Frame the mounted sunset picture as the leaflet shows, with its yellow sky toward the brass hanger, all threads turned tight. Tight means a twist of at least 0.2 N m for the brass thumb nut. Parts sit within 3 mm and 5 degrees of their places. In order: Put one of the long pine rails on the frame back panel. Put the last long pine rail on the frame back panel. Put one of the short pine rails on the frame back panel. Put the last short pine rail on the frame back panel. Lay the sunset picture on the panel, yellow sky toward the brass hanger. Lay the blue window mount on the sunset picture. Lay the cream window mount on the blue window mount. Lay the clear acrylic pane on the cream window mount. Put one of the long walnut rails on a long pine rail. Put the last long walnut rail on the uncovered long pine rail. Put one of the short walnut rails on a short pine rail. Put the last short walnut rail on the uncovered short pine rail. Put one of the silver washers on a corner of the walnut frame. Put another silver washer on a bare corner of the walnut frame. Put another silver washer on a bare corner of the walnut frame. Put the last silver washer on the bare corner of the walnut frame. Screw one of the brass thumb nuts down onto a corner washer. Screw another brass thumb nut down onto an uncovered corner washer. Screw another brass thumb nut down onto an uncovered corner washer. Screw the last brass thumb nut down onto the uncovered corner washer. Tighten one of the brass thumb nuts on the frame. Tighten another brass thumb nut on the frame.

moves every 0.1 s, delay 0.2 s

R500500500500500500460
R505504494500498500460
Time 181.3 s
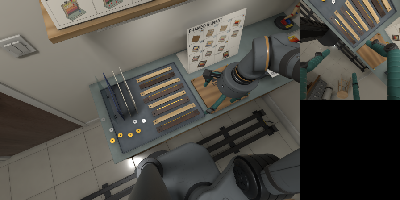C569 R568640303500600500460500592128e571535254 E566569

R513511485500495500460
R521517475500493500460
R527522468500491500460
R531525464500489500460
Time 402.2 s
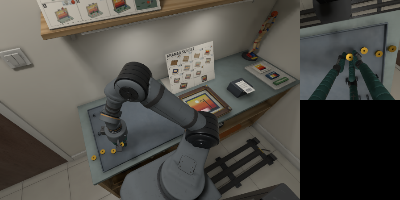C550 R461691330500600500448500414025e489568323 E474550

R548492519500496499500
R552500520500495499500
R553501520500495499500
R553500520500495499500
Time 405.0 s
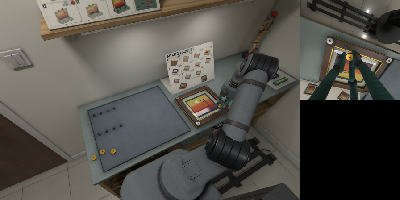C550 R617683388499600499498499400025e591574347 E474550

R527508512501497499500
R514505506
hold
R500500501
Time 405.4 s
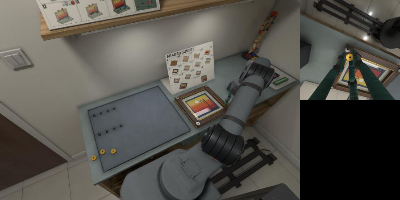C550 R632686394499600499504499400025e599588351 E474550

R499500501
hold
hold
hold
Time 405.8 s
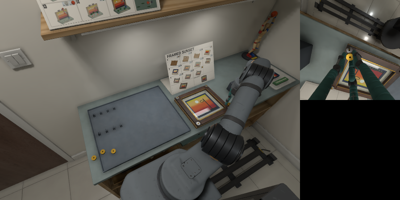C550 R632686394500600500504500400025e599589351 E474550

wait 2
R506505496
R511509493
R509509495
R503506499
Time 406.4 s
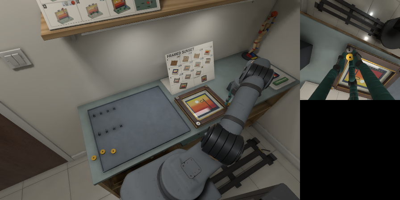C550 R633686394500600500504500400025e600589351 E474550

R500505500
R499504500
R500503500
R500501500500504500500
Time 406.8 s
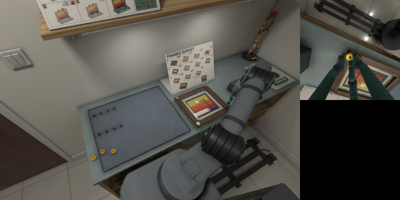C550 R635690392500600500504500400025e602592351 E474550

R500501500500522500500
R500501500500541500500
R500501500500550500500e501502500
R500501500500551500500
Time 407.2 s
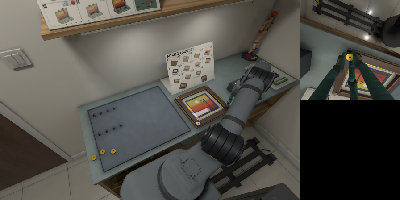C550 R635690392500600500490500401025e602592351 E474550

R500501500500551500500
R500501500500551500500
R500501500500551500500
R500501500500552500500
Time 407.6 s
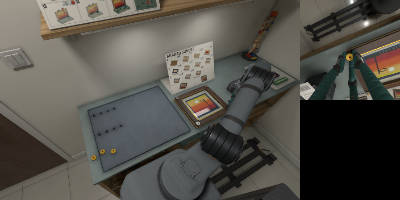C550 R635690393500600500424500436025e601591351 E474550

R500501500500552500500
R500501500500551500500
R500501500500551500500
R500501500500551500500
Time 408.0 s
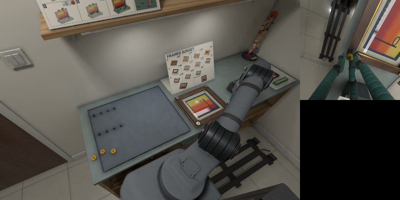C550 R635690392500600500400500508025e601590352 E474550

R500501500500551500500
R500501500500552500500
R500501500500552500500
R500501500500551500500e501501500
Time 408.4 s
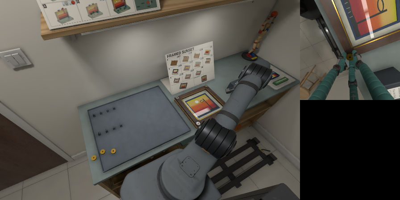C550 R635690392500600500435500576025e600590354 E474550

R500501500500551500500
R500501500500551500500
R500501500500552500500
R500501500500552500500
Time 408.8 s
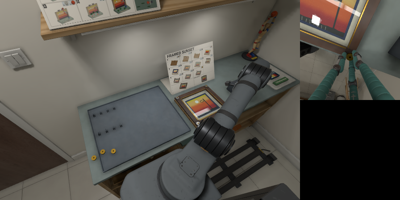C550 R635690393500600500507500600025e599590354 E474550

R500501500500551500500
R500501500500551500500
R500501500500551500500
R500501500500551500500
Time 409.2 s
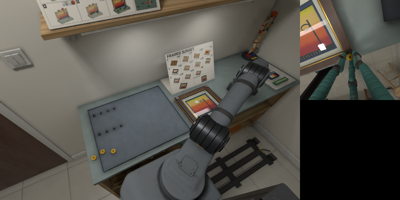C550 R635690393500600500576500565025e598590355 E474550

R500501500500551500500
R500501500500552500500
R500501500500552500500
R500501500500548500500e499501500
